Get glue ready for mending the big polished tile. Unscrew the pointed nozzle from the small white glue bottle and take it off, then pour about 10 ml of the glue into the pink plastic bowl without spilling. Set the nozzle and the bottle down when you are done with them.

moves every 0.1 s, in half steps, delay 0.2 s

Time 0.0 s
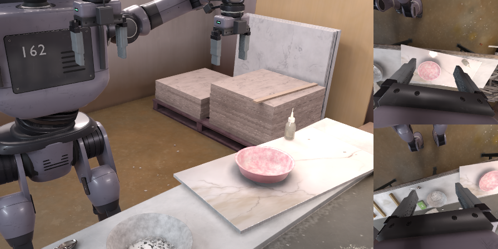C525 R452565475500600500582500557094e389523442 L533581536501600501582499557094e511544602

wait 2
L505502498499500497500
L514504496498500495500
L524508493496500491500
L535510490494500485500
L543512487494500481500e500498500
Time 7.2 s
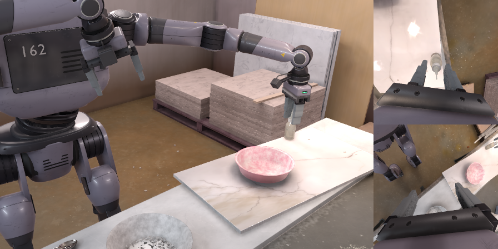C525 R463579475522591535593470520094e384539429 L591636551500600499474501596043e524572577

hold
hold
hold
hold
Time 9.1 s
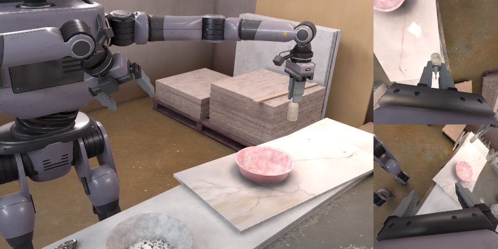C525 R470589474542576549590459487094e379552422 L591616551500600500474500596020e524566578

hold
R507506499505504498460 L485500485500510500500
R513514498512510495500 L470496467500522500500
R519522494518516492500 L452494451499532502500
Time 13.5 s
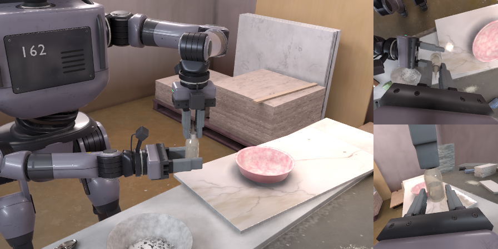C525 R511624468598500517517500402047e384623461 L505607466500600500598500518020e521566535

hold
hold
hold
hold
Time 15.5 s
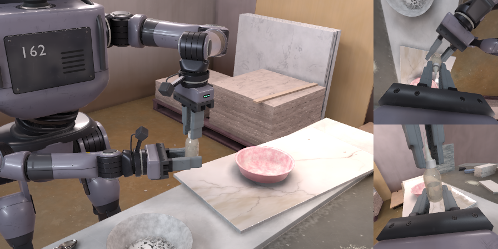C525 R511624468599499517517500401033e384623461 L505607466500600500427500569020e521566535

L500500500499396497500
L500500500501394498500
L501500498501394498500
L499500497501394498500
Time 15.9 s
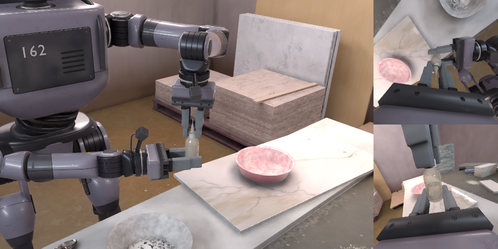C525 R511624468599500517517500401033e384623461 L505607466499600500400499499020e521567535

L499500497501394498500
L500500500501396498500
L500500500501396498500
L500500500501394498500
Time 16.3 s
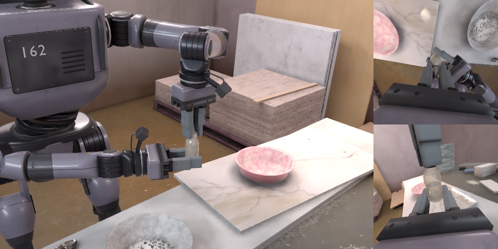C525 R511624468599500517517501401033e384623461 L505607466499600500429499429020e521567535

L499500497501394498500
L499500497501396498500
L498498499501394498500
L498500499501394498500
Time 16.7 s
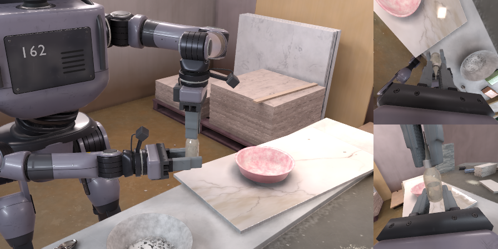C525 R511624468599500517517500401033e384623461 L505607466500600500498500400020e521568534

L498500499499396497500
L499500497498408499500
L501500498500424500500
L501500498500454500500
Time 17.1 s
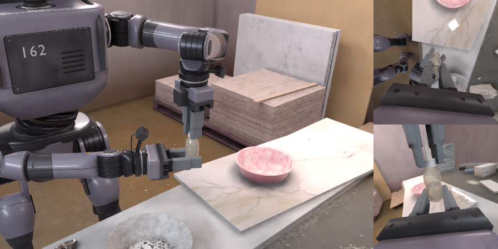C525 R511624468599500517517500401033e384623461 L505607466500600500560500420020e521568534

hold
hold
hold
L498500499498500499512
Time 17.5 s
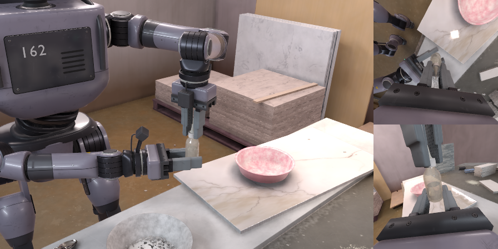C525 R511624468599500517517500401033e384623461 L505607466500600500585500447020e521569534

hold
hold
L501500498499502502500
hold
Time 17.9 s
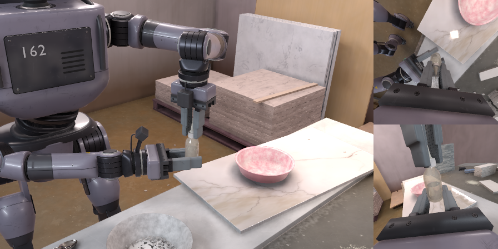C525 R510624468599500517517500401033e384623461 L505607466500600500585500448020e521569534

hold
L500500500500516500500
R499500497 L500500500500544500500
L500500500499572502500
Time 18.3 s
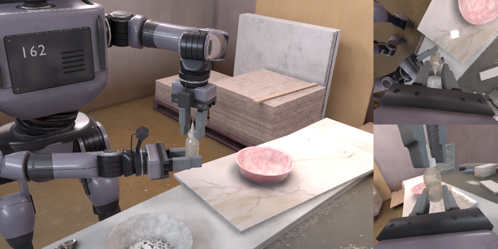C525 R511624469598500517517500402033e384623461 L505607465500600500584500446032e521569534

L500500500499592502500
L500500500499602502500
L500500500499604502500
L500500500499604502500
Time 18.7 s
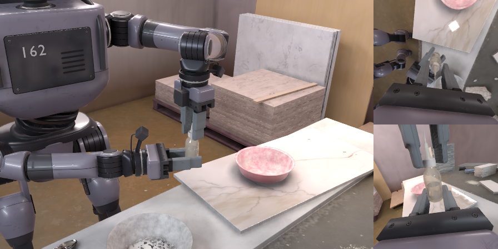C525 R511624468598500517517500402033e384623461 L505607465500600500552500414032e521569534

L500500500499604502500
L499500502499604502500
L500500500499604502500
L500500500499604502500
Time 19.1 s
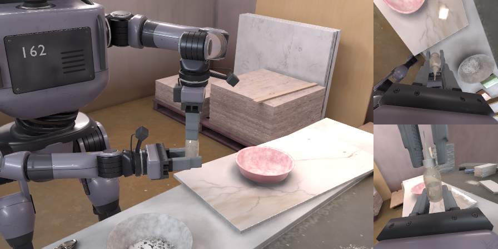C525 R511624468598500517517500402033e384623461 L505607465500600500469500405032e521568534

L500500500499606502500
L500500500499604502500
L500500500499606502500
L500500500499604502500
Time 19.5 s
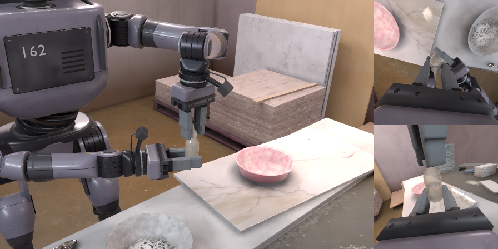C525 R511624468598500517517500402033e384623461 L505607466500600500412500453032e521568534

L500500500499604502500
L500500500499604502500
L500500500499604502500
L500500500499604502500
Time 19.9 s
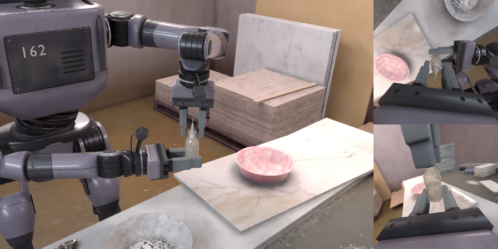C525 R511624468598500517517500402033e384623461 L505607466500600499402500518032e521568534

L500500500499604502500
L500500500499604502500
L502500501499604502500
L502500501499604502500
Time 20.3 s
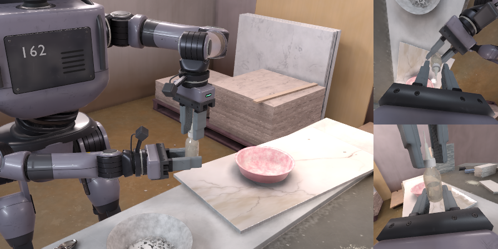C525 R511624468598500517517500402033e384623461 L505607465500600499449501586032e521567535

L500500500499604502500
L498498499500606500500e500490500
L500498500500604500500
L500500500499604502500
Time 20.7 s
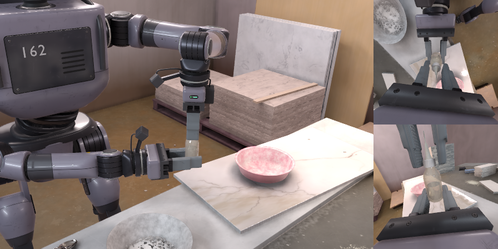C525 R511624468598500517517500402033e384623461 L505607466500600499523501597032e521567535

L500502500501604503500
L500500500501598503500
L498500499499586502500
L500500500499560502500
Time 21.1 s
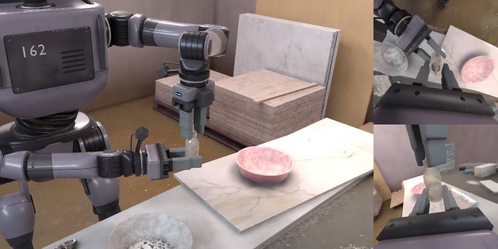C525 R511624468598500517517500402033e384623461 L505607466500600500583500555032e521566535

L500500500500530500500
hold
hold
L500500500500498500468
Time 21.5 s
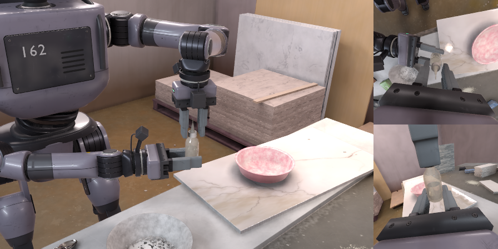C525 R511624468598500517517500402033e384623461 L505607466500600500598500522032e521566535

hold
L500500500500500500500
hold
hold
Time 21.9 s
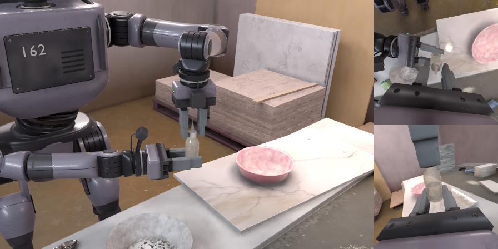C525 R511624468598500517517500402033e384623461 L505607465500600500597500523031e521566535

hold
L500500500500484500500
L500500500500456500500
L500500500501426498500
